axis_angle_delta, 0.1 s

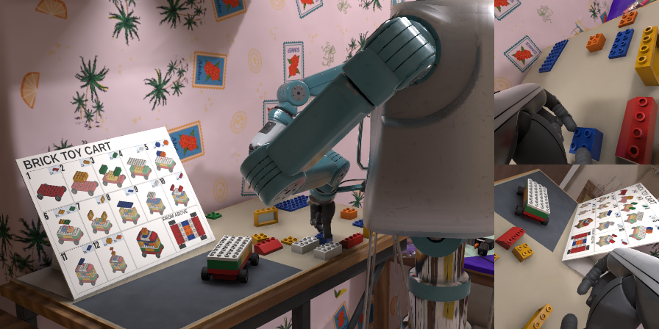R 460 -200 136, 0 0 -100, 50 87 0, 17, tips 17 24 107, 17 70 107, 6 43 74. L 284 -109 26, 0 0 -100, -56 83 0, 15, tips 17 -26 107, 17 -67 108, 6 -44 64. Base. Camera -195 1429 585, 39 -89 -23, -92 -39 -2

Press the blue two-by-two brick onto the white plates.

right position: 0.0 0.0 0.0; gripper: 1.8; thumb: 0.0 0.0 0.0; index: 0.0 0.0 0.0; middle: 0.0 0.0 0.0
left position: 0.5 0.8 2.0; rotation: 0.01 -0.01 1.00 1.2; gripper: 0.0; thumb: 0.2 -1.9 -0.8; index: 0.3 1.8 -0.9; middle: 0.0 0.0 -0.1
base: 0.0 0.0 0.0
